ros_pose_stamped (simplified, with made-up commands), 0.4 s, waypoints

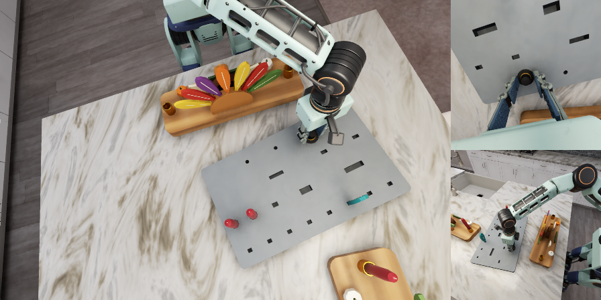R 582 238 47, 0 0 -100, 25 -97 0, 39. Camera 811 76 700, -33 -11 -94, 16 97 -17
pose: {position: {x: 0.5821, y: 0.2384, z: 0.0474}, orientation: {x: 0.992, y: 0.128, z: 0.000, w: 0.002}}
gripper: {position: 0.0395}

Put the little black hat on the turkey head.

pose: {position: {x: 0.5821, y: 0.2383, z: 0.0483}, orientation: {x: 0.992, y: 0.128, z: 0.000, w: 0.001}}
gripper: {position: 0.0202}
